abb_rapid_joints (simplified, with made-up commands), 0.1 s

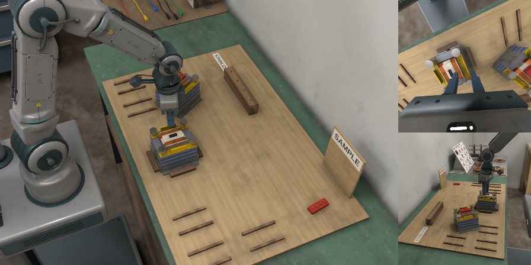R joints -14 9 -10 128 3 43 21, 421 36 142, 0 1 -100, 31 95 1, 29. Torso joints 456. Base. Camera 143 -849 1138, 25 61 -76, 92 -39 -1
MoveAbsJ [-14.4,9.1,-9.7,128.2,2.8,42.6,20.7], v10, fine, tool0;
g_MoveTo 29.2;
Set_torso [456.2];
Set_base [0.0,0.0,0.0];

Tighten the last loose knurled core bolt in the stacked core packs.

MoveAbsJ [-11.5,8.0,-6.1,129.4,1.2,42.8,-6.3], v150, fine, tool0;
